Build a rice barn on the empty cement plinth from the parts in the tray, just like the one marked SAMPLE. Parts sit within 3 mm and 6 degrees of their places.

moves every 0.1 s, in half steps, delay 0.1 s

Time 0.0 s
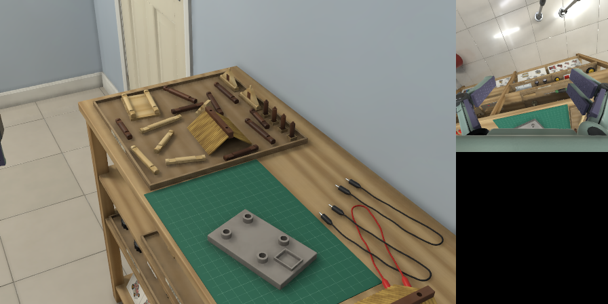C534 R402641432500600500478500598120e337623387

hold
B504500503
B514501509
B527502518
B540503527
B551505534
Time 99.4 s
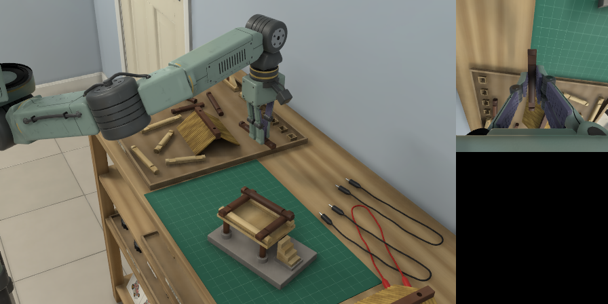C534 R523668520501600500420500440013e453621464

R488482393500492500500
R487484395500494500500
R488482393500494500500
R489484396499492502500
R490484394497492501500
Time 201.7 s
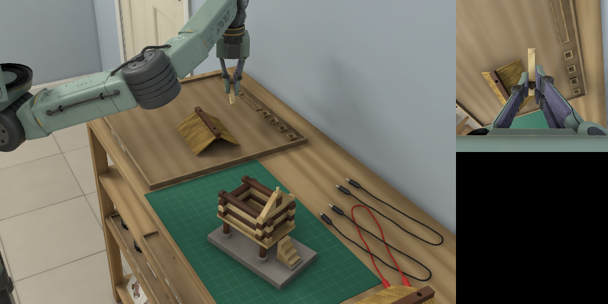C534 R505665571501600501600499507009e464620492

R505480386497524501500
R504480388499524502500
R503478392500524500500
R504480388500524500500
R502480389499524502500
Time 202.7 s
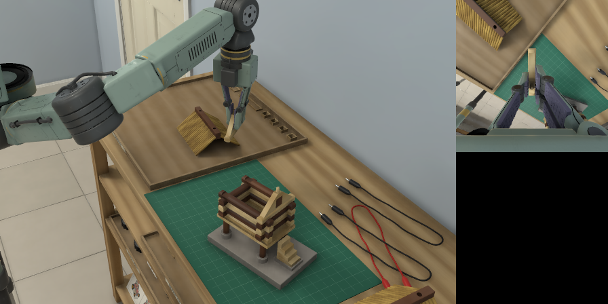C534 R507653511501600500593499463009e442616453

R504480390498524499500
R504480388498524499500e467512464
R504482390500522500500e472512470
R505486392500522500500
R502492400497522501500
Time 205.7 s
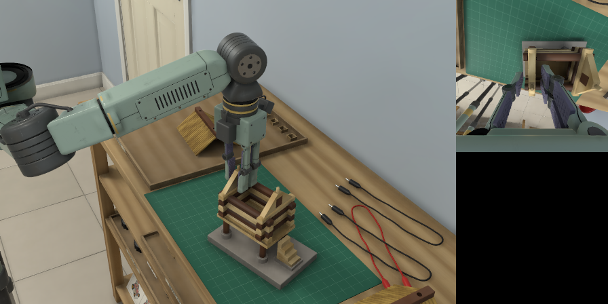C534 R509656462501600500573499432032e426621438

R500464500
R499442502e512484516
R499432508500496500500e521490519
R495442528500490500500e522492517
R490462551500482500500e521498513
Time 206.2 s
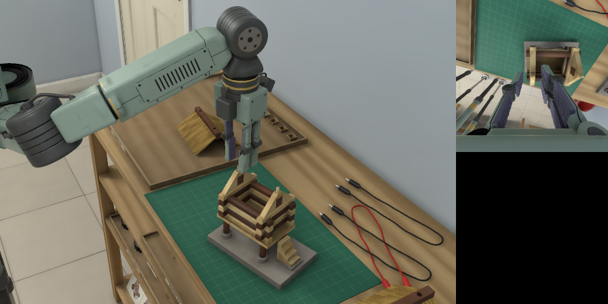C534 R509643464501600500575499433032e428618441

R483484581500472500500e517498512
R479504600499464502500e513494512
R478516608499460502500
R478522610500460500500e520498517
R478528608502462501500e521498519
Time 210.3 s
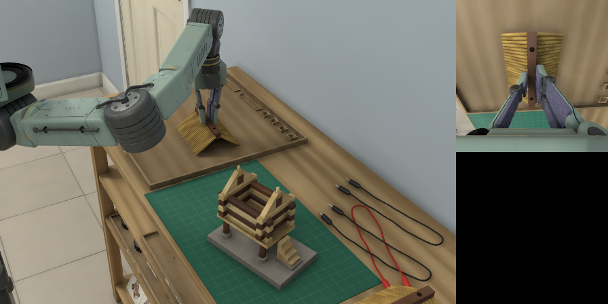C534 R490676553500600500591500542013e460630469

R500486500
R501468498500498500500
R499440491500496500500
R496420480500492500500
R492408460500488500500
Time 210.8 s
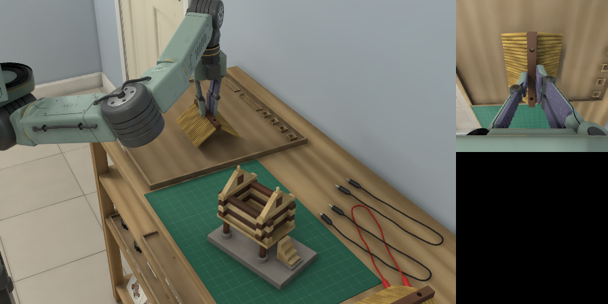C534 R490667552500600500590500543013e459627470

R490412440498486499500
R487428422498486499500
R485440407500486500500
R483458400499488502500e436476436
R483468394497486501500e429478433
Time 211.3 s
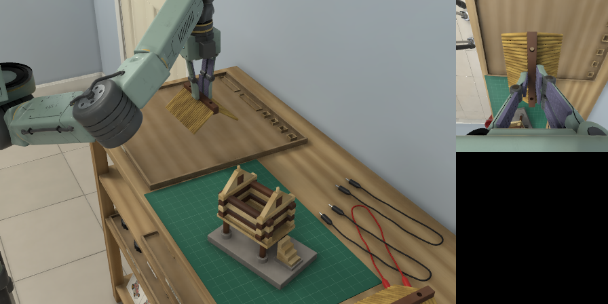C534 R486647533501600501584499555013e450621460

R485476390497486501500e426482437
R491482388499486502500e427492439
R502486389499486502500e435500448
R512486389500486500500e442500458
R524486392498488499500e451496470
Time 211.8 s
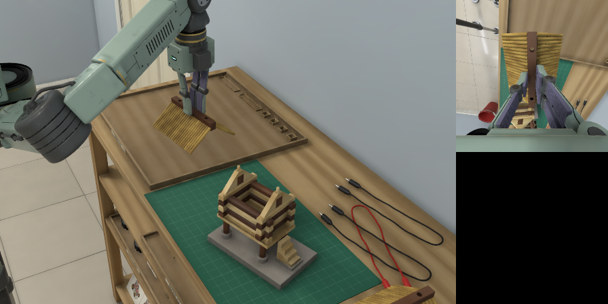C534 R484641504500600501576499565013e431617443

R533490395498488499500e468498481
R546492401498488499500e482498490
R556494402498490499500e499502497
R565494407498494499500e515504507
R572498414e527504515
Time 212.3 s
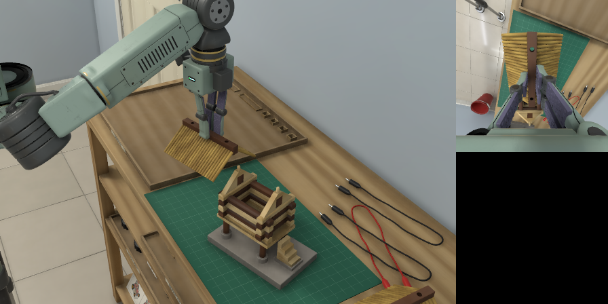C534 R496639476500600501569500573013e424617438

R575500421
R573502429
R566504439
R553506452e529492526
R536506472e517490520
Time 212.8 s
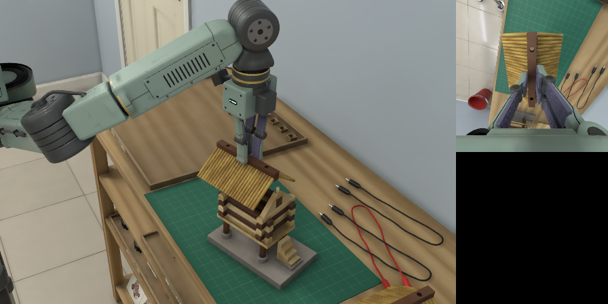C534 R513639457499600501568500573013e433618444

R522506484
R513504493
hold
hold
hold
R499508502
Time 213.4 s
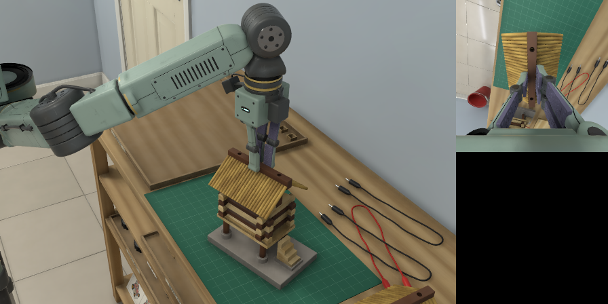C534 R518640454500600500569500573013e436617447

R499514502
R500516500
R500514500
R500512500
R500512500
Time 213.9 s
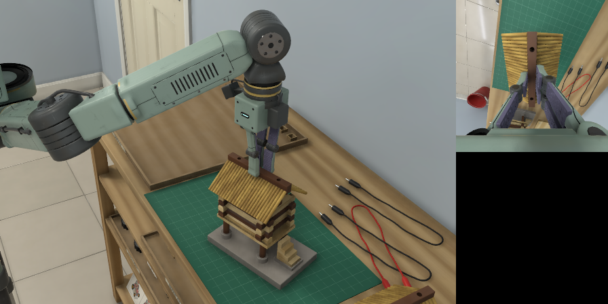C534 R517643454500600500569500573013e435619445

R500512500
R500508500
hold
hold
R500502500500498500519
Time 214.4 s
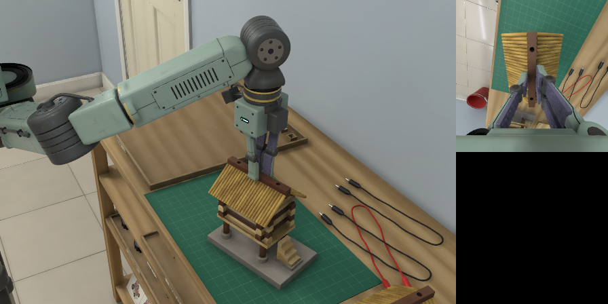C534 R517645454500600500569500573013e435620445

hold
hold
hold
hold
hold
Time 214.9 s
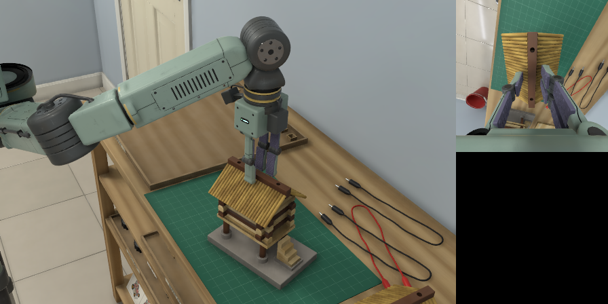C534 R517645454500600500568500573032e435620445

R500496500
R500486500
R496474511
R490468530
R483472553
R476476574e499494502
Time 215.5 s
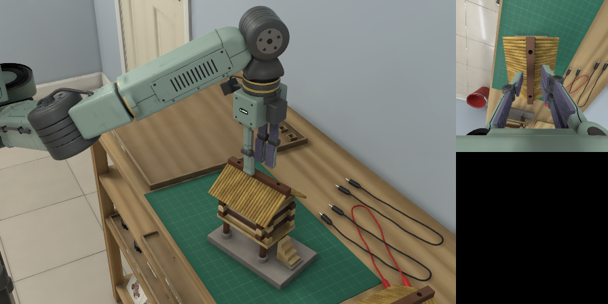C534 R516641457500600500568500573032e435618446

R473482584
R472488588
R472492581
R474496576
R482500557e508502507
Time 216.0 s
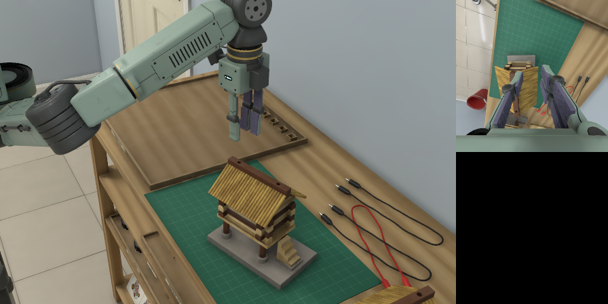C534 R510636478501600499568500573032e435615447

R488500538e509504505
R493500521
hold
R499500502
hold
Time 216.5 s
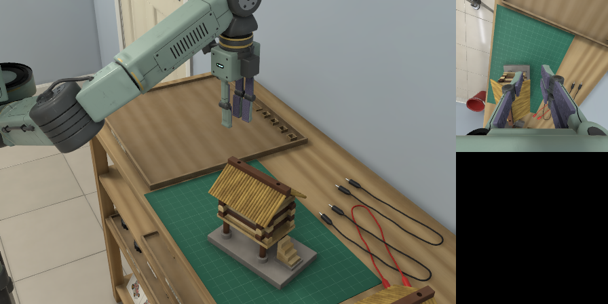C534 R506636487500600500568500573032e436616448

hold
hold
hold
hold
hold
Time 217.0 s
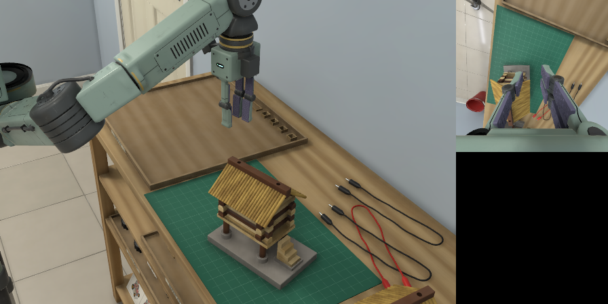C534 R506636487500600500568500573032e436616448

hold
hold
hold
hold
hold
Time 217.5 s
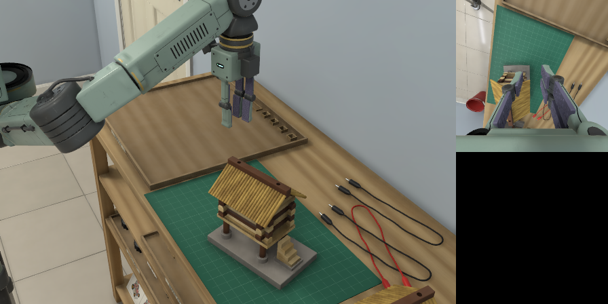C534 R506636487500600500568500573032e436616448

done
